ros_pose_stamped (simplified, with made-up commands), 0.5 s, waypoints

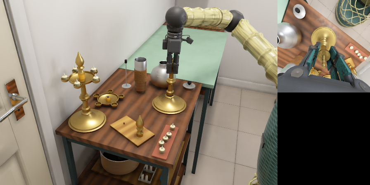R 605 -210 206, -1 0 -100, -26 97 0, 30. Camera 411 822 727, 27 -80 -53, -95 -33 0
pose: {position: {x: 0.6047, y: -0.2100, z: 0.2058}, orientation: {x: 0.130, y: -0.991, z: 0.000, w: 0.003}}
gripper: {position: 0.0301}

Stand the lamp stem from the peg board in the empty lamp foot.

pose: {position: {x: 0.6047, y: -0.2102, z: 0.2039}, orientation: {x: -0.391, y: -0.920, z: 0.004, w: 0.003}}
gripper: {position: 0.0196}
